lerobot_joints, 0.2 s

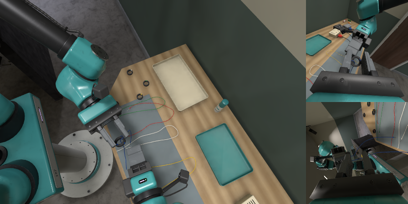R joints 18 21 105 53 76 146, 499 -278 215, 10 94 -32, -8 -31 -95, 28. L joints -32 36 107 107 40 46, 479 -228 259, 20 -96 -18, -96 -23 16, 28. Camera 528 -335 686, 16 34 -93, 89 -45 -1
{"right_j1.pos": 17.5, "right_j2.pos": 20.7, "right_j3.pos": 104.8, "right_j4.pos": 52.7, "right_j5.pos": 75.6, "right_j6.pos": 145.6, "right_grip.pos": 30, "left_j1.pos": -31.9, "left_j2.pos": 36.2, "left_j3.pos": 107.0, "left_j4.pos": 107.5, "left_j5.pos": 40.0, "left_j6.pos": 45.7, "left_grip.pos": 30}

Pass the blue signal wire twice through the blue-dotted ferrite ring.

{"right_j1.pos": 16.1, "right_j2.pos": 16.1, "right_j3.pos": 107.5, "right_j4.pos": 50.6, "right_j5.pos": 67.9, "right_j6.pos": 137.9, "right_grip.pos": 49, "left_j1.pos": -31.9, "left_j2.pos": 36.6, "left_j3.pos": 105.1, "left_j4.pos": 103.8, "left_j5.pos": 40.0, "left_j6.pos": 56.3, "left_grip.pos": 1}
